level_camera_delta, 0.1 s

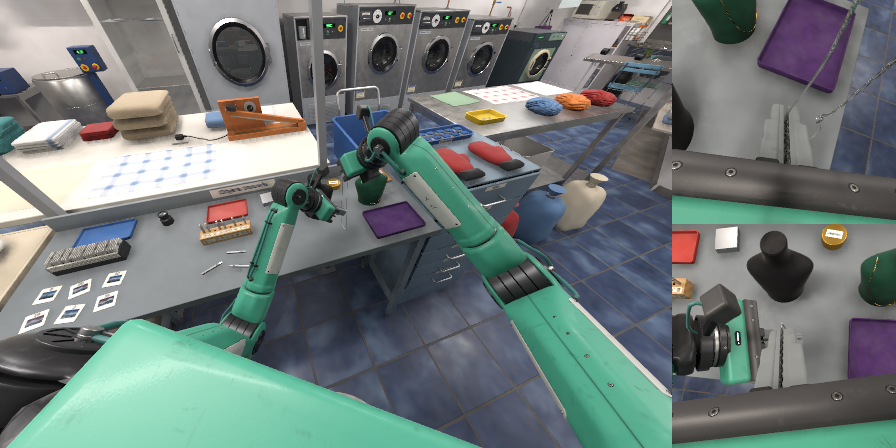R 30 339 507, -35 77 53, 84 1 54, 1. L 17 486 531, 64 65 41, 53 1 -84, 2. Camera 1456, 0 72 70, 100 0 0

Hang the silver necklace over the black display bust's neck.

R500500500500500500504 L500500500500500500501
